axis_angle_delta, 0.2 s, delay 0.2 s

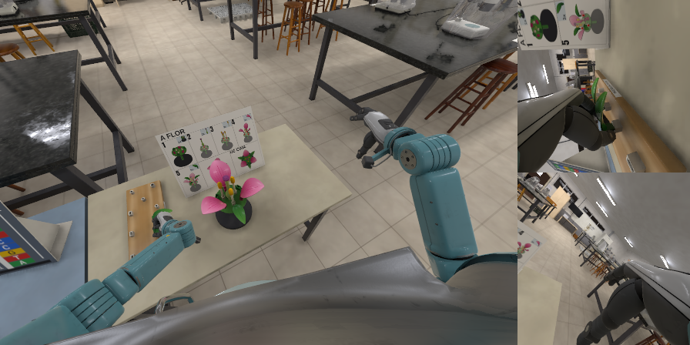R 442 -400 1146, 47 -9 -88, 87 -15 48, 96, tips 15 -12 123, 21 106 124, 4 106 125. L 437 318 808, -6 74 -66, -99 -13 -6, 4, tips 15 -33 124, 16 -60 125, 6 -44 70. Base. Head -13 53. Camera 95 -17 1537, 58 -13 -80, -23 -97 0

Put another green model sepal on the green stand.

right position: 0.0 0.0 0.0; index: 0.0 0.0 0.0
left position: 0.1 -0.1 4.2; gripper: 0.0; thumb: 0.1 -1.2 -0.3; index: 0.1 1.0 -0.3; middle: 0.0 0.0 -0.4
base: 0.0 0.0 0.0
